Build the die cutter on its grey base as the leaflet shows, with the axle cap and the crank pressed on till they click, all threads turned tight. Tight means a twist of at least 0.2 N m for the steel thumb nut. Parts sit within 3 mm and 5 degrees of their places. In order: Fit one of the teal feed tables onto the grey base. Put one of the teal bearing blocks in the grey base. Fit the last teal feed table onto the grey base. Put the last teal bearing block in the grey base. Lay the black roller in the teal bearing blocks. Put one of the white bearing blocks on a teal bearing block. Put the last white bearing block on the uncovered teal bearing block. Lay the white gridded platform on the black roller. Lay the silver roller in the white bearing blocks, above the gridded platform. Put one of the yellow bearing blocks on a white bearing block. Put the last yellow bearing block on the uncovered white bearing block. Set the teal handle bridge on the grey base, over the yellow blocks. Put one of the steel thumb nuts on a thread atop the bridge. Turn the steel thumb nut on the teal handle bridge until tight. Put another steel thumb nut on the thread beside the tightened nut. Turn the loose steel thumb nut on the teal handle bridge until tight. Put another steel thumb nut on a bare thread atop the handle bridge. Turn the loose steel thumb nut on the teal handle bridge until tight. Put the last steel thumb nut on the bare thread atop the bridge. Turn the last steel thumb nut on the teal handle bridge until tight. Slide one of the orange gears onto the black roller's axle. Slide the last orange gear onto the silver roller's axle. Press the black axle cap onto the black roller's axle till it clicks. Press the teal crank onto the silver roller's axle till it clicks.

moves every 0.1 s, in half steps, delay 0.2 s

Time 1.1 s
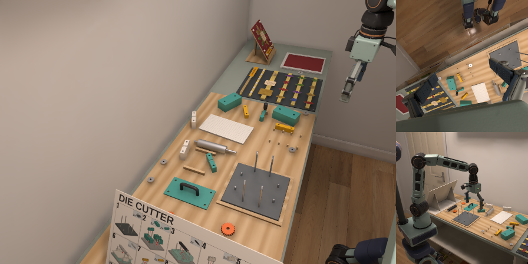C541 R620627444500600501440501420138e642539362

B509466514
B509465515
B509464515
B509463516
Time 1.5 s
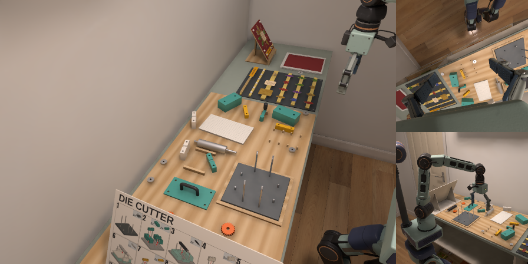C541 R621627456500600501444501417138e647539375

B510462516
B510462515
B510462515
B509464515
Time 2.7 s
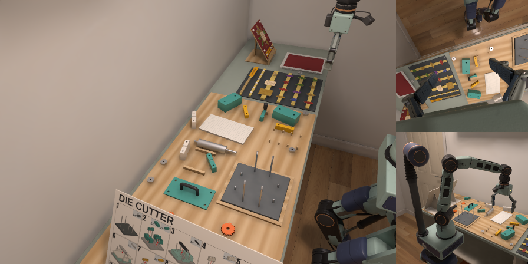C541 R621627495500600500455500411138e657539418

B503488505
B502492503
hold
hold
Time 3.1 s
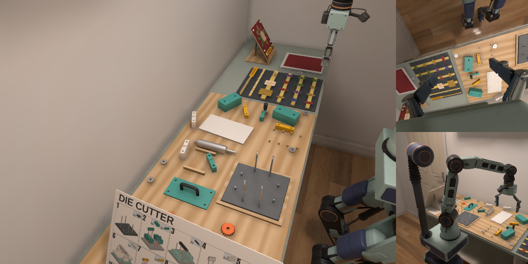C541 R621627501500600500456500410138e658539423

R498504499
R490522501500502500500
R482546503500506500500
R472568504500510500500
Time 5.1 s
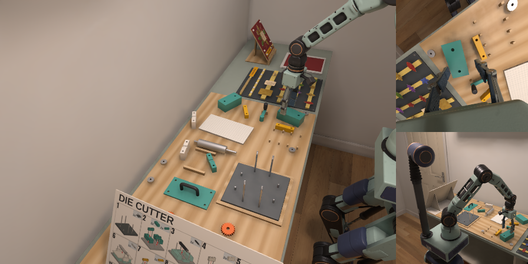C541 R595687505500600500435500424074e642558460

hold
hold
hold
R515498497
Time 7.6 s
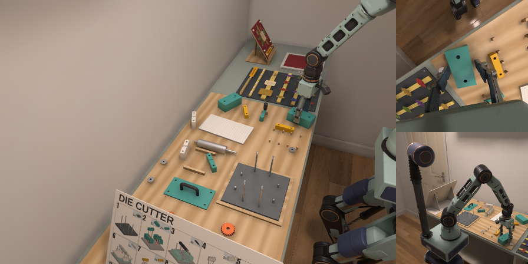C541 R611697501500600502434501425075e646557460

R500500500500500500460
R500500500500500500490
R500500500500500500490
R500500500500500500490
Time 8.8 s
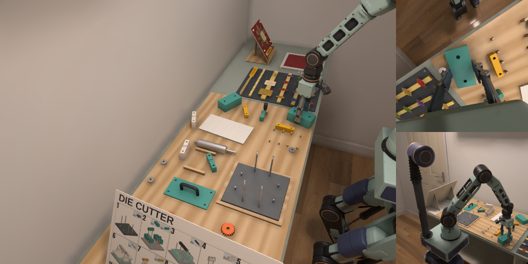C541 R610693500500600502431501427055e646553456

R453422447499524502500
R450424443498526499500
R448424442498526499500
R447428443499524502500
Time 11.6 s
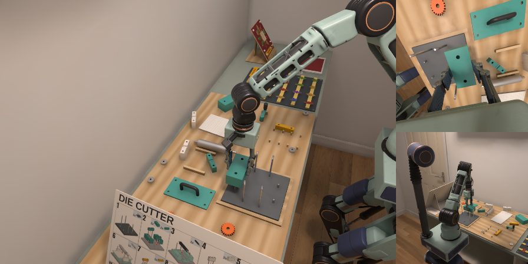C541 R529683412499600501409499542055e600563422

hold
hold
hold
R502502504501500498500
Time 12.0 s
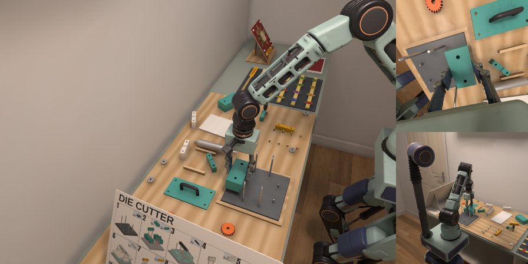C541 R529687412498600500409498542055e599564422

R505506508
R505508508499500497500
R502506504
R500506500
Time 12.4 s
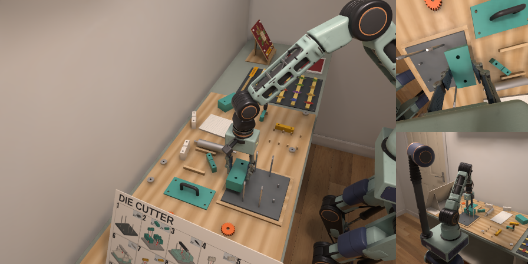C541 R530688413500600501409499542055e599564422

R498506499
R500508500
R500510500
R500518500
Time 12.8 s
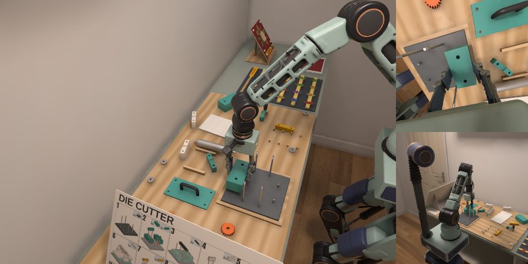C541 R529689413500600500409500542055e598565423

R500522500
R500516500
hold
hold
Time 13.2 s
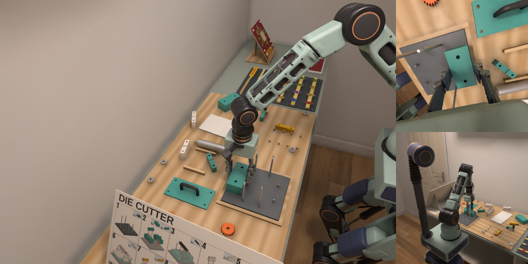C541 R529693413500600500409500542055e596567423

R500502500500500500514
hold
hold
hold
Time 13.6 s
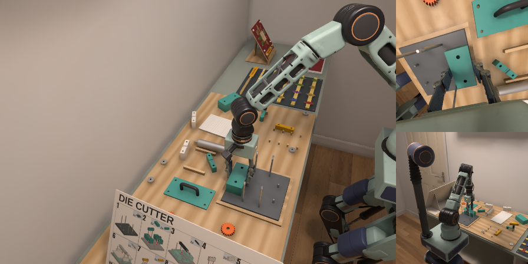C541 R529693413500600500409500542065e596567423

R500486500
R500462500
R497446505500494500500
R489442514500482500500
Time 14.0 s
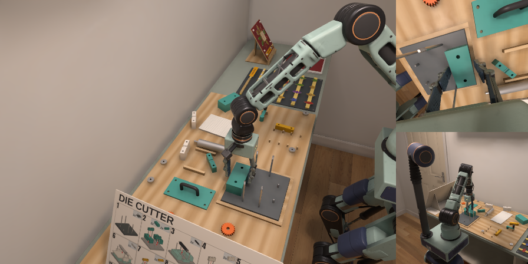C541 R529690413500600500409500542069e598565422

R476458525500472500500e506500525
R464482537500466500500
R456502546500466500467
R456512546500466500500
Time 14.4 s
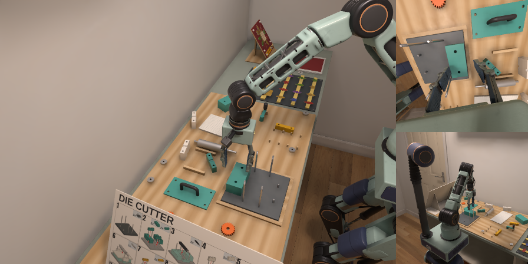C541 R525681418500600501403500525069e599565426

R457516545500468500500
R456518546500468500500
R456520546499468502500
R457522545501466503500
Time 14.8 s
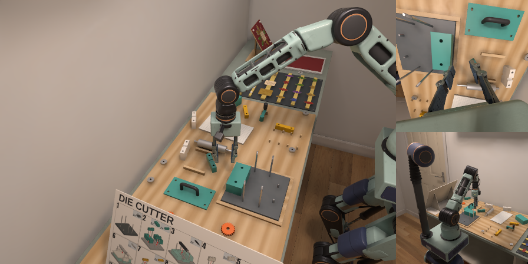C541 R515684428500600500400500499036e593574432

R463520539501470503500
R469518533500476500500
R480512523500482500500
R489506510
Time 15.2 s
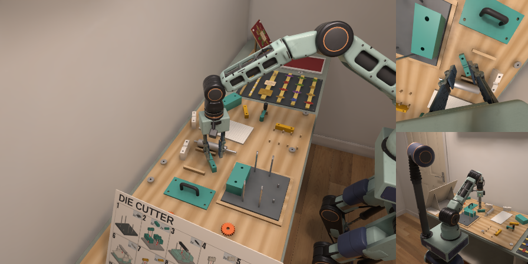C541 R507688437500600500403500477036e588584437

hold
hold
hold
R501520498
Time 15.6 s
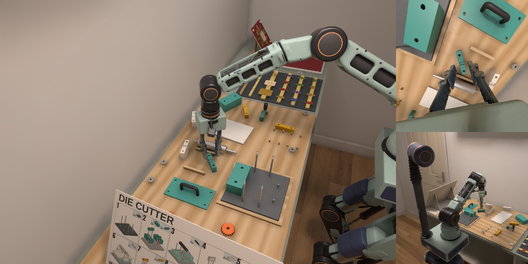C541 R506689439500600500404500474036e588586437

R501538498501502498500
R501546498
R500540500e494520506
R502526501e496514507
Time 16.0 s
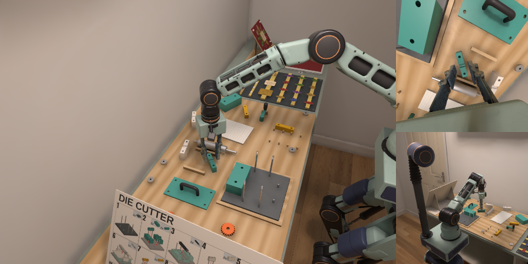C541 R506695438501600501403501474036e586589437

R502514501e501504503
Re501500503
hold
hold
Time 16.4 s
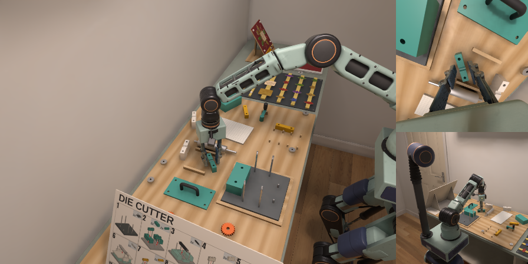C541 R506699438500600501403501474036e585591438

R500500500500500500464
hold
hold
hold
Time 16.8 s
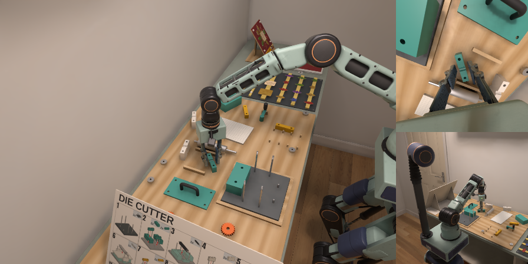C541 R506699438501600501403501474026e585591438

hold
hold
hold
hold
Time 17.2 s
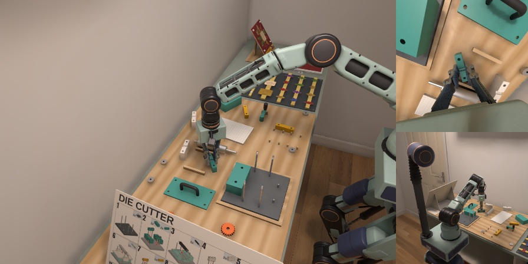C541 R506699438501600501403501474017e585591438

R500472500500496500500
R504444498500488500500
R518424492500478500500
R535424488500470500500
R547422484500466500500
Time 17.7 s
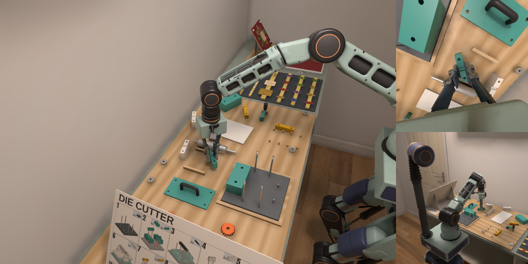C541 R508689438500600501406500466017e589584438

R556428480500464500500
R562434478499464497500
R565438476499464497500e558444504
R571446474499464497500
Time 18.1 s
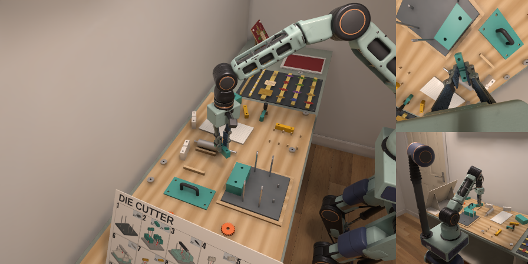C541 R519673434499600501418500442017e601569438

R577454476499464497500
R582466472499464497500
R584478471499466497500
R584488471499466497500
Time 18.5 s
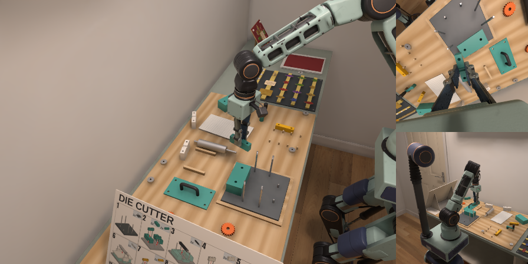C541 R536663428499600501437500422017e615556437

R576498473498468499500e555468489
R552514482498478499500e532484498
R528526491499490497500e505498503
R509524496501496498500
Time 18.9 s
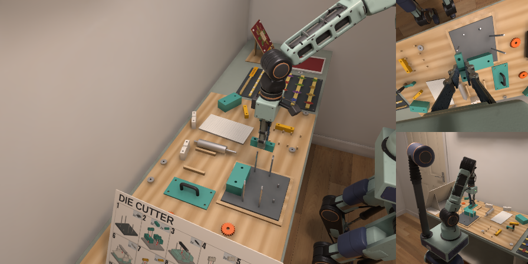C541 R552663422499600501456500410017e627549434

R503516499
R500508500500500500500
hold
hold
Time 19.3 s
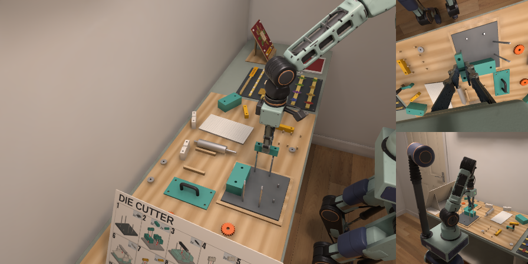C541 R553667422500600501458501409017e626549434

hold
R500500500
R499504502498502499500
R499506502
R500508500
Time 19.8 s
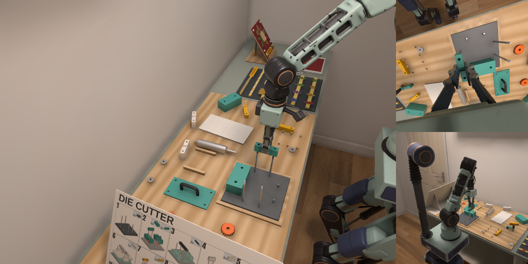C541 R553667422500600501457501410017e625550435

R500508500
R500512500
R500516500
R500518500
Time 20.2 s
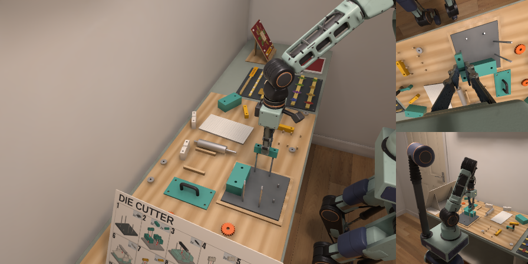C541 R553669422500600500457500410017e624551436

R500518500
R500516500
R500510500
hold
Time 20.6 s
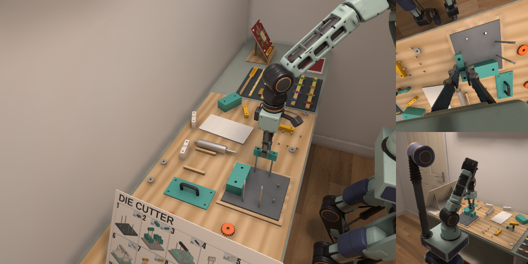C541 R553673422500600500457501410017e622552436

hold
R500524500
R499552502
R499568502
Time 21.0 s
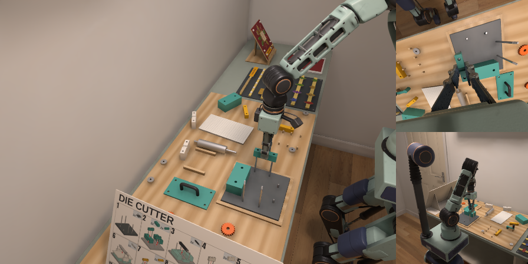C541 R553676422500600500457500410017e621553437

R500568500
R500562500e467528513
R500554500e472526512
R500538500
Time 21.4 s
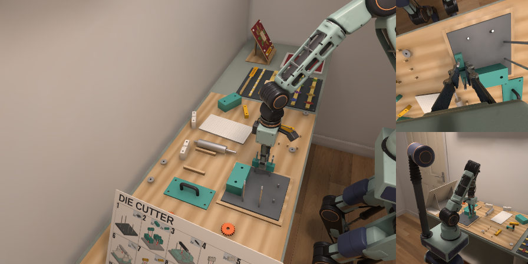C541 R553690422501600500457501410017e613559439

R500520500
R500506500
R500502500
hold
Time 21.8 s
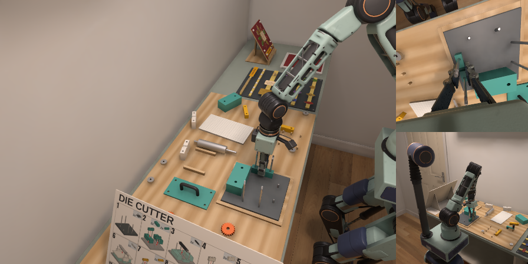C541 R553696422500600501457501410017e610562440

hold
R500502500500500500514
hold
hold
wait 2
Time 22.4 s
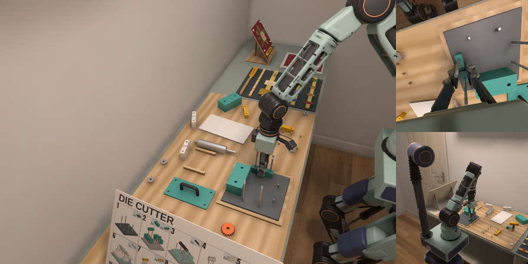C541 R553696422500600501457501410031e609562440

hold
R500484500
R500456500
R502426501501502503500
R500406500502506504500
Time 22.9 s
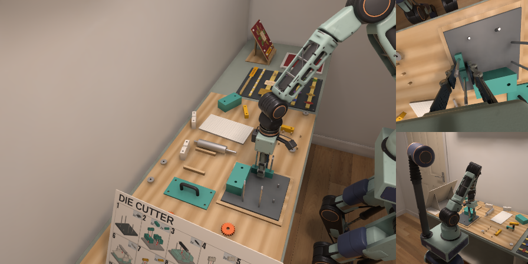C541 R553693422500600501457501410032e612560439

R501398503503510502500
R499396509503510502500e559458474
R495410532505510503540e550470486
R489432566505510503540
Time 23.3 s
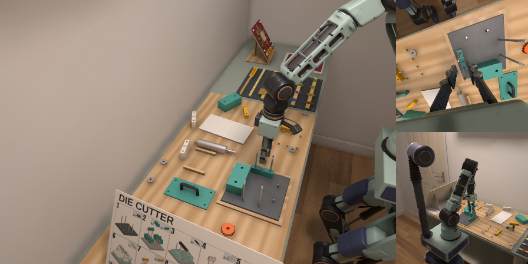C541 R553673422498600503452501412032e625549434

R485460589503510502540
R482482601503510502540
R482494605503510502540
R481500607504510505540
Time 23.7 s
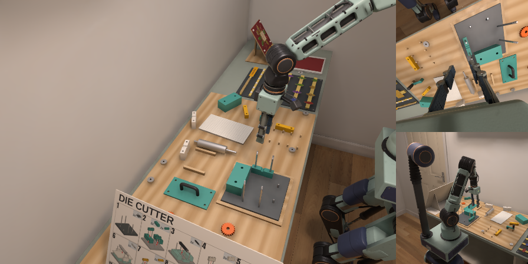C541 R550660437495600506446503416057e630548436

R482500605504510505540
R482500605504510505536
R481500607506510506500
R481500607506508506500e492526542
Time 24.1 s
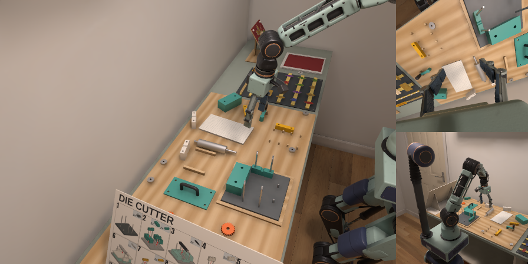C541 R547659461493599509439503420114e629552443

R483500604504508505500e491530543
R482502605504510505500e487532541
R480508604506510506500e486534540
R482518605506510506500
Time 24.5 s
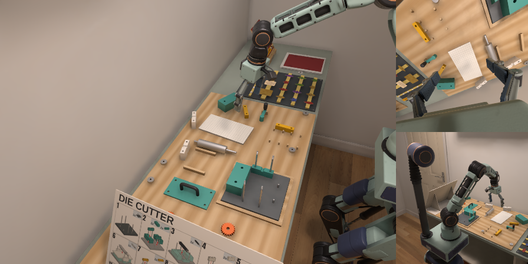C541 R543659484491599512434503425128e627558453

R482528601504510505500
R484540595504510505500
R483550592506510506500
R484558586505510508500
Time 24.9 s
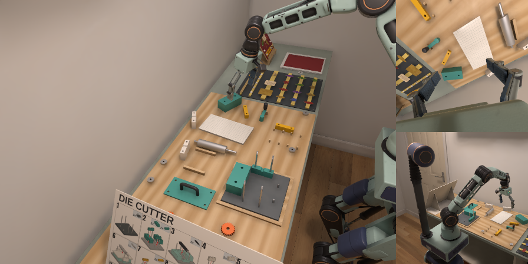C541 R539664507489598515428503430128e622569462

R482564585505508508500
R484566583505508508500
R486560575504508505500
R487550565504508505500
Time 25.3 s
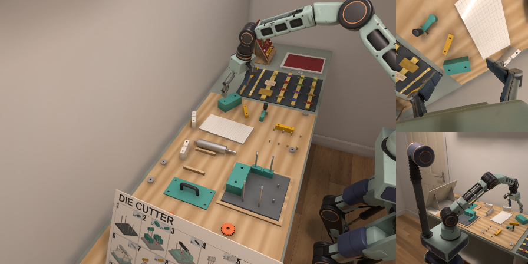C541 R536677526486597518424501435128e616583471

R489534542504506505500
R494516518
hold
hold
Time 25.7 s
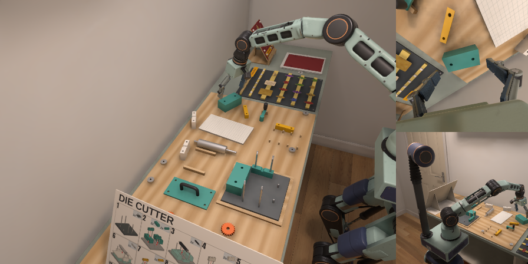C541 R534687538485597521421501439128e613593474

R500498500
R498510499
R497530498
R496546495e495522509
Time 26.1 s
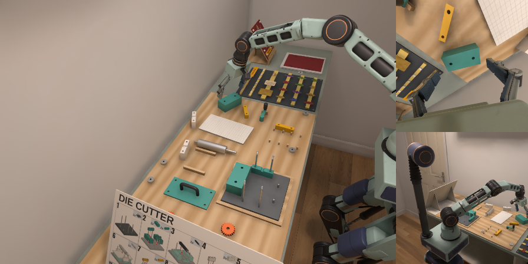C541 R534686538484596522420501439128e613593474

R497548498e498524508
R500538500
R500522500
R500510500
